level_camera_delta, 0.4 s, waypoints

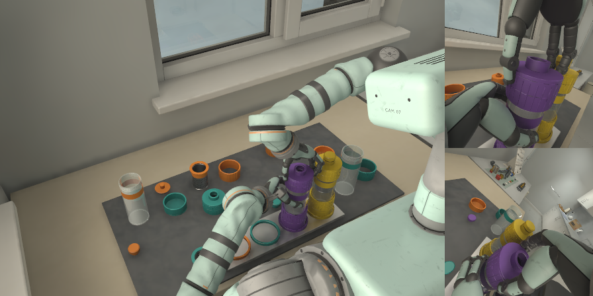R 169 685 701, 0 100 0, 95 0 31, 61, tips 13 5 105, 18 80 107, 4 77 105. L 169 762 701, 83 56 8, 9 1 -100, 52, tips 13 -8 104, 18 -72 105, 3 -73 105. Base. Camera 886, -2 65 76, 100 3 0

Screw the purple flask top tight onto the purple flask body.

R501500500500501500505t500497500i500503500m500503500 L499500500500500500485t501483498i499512499m500507499 B500500500
